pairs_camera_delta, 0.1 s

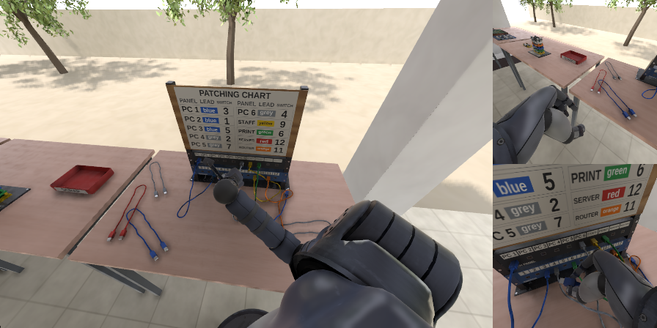R -95 64 696, -50 25 83, 67 -50 55, 5, tips 14 31 125, 16 57 126, 6 45 63, -10 43 55, -22 42 51. L -510 355 323, 43 25 87, 75 44 -50, 17, tips 15 -24 124, 15 -69 126, 6 -44 74, -10 -41 66, -21 -39 60. Base. Head -40 42. Camera 1473, 0 -74 -67

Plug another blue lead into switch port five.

R: position x=-2 y=+2 z=+17 rotation rx=-0.5 ry=+7.4 rz=+6.0 grip=-5 thumb thumb_x=+2 thumb_y=+12 thumb_z=-3 index index_x=+2 index_y=-12 index_z=-4 middle middle_x=+0 middle_y=+0 middle_z=+0 ring ring_x=+0 ring_y=+0 ring_z=+0 little little_x=+0 little_y=+0 little_z=+0 | L: position x=+0 y=+0 z=+0 grip=+1 thumb thumb_x=+0 thumb_y=+0 thumb_z=+0 index index_x=+0 index_y=+0 index_z=+0 middle middle_x=+0 middle_y=+0 middle_z=+0 ring ring_x=+0 ring_y=+0 ring_z=-1 little little_x=+0 little_y=+0 little_z=+0 | base forward=+0 left=+0 turn_left=+0.0
